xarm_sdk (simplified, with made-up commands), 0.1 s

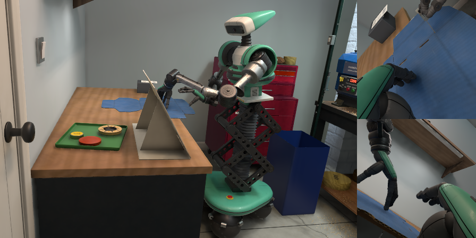R 395 -72 867, 90 4 -44, 44 1 90, 96, tips 15 -12 123, 21 104 125, 4 106 125, -13 107 122, -28 104 102. L 536 29 858, 13 -1 -99, -6 100 -2, 96, tips 15 12 123, 21 -106 124, 4 -106 125, -12 -107 122, -28 -104 102. Base. Camera 854 1798 1303, -22 -93 -28, -98 20 8
right.set_servo_cartesian([395.2, -71.9, 867.1, 116.1, -0.2, 92.3])
right.set_gripper_position(850)
right.move_thumb(15.1, -12.2, 123.0)
right.move_index(21.1, 104.2, 124.7)
right.move_middle(3.7, 106.4, 124.9)
right.move_ring(-12.5, 106.8, 121.6)
right.move_little(-28.1, 104.4, 102.2)
left.set_servo_cartesian([536.0, 29.0, 858.4, -178.7, 7.2, -176.3])
left.set_gripper_position(850)
left.move_thumb(15.1, 12.3, 123.0)
left.move_index(21.0, -106.0, 124.1)
left.move_middle(4.3, -106.3, 125.2)
left.move_ring(-12.5, -106.9, 121.6)
left.move_little(-28.1, -104.4, 102.2)
base.move(0.0, 0.0, 0.0)

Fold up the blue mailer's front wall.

right.set_servo_cartesian([395.2, -71.6, 867.2, 116.1, -0.1, 92.3])
right.move_thumb(14.9, -12.0, 123.1)
right.move_index(21.2, 105.8, 124.5)
right.move_middle(3.7, 106.0, 125.0)
right.move_ring(-12.6, 106.7, 121.6)
right.move_little(-28.2, 104.3, 102.2)
left.set_servo_cartesian([536.3, 28.9, 847.0, -178.3, 7.6, -176.3])
left.move_thumb(15.1, 12.0, 123.1)
left.move_index(21.1, -105.7, 124.2)
left.move_middle(4.3, -106.1, 125.2)
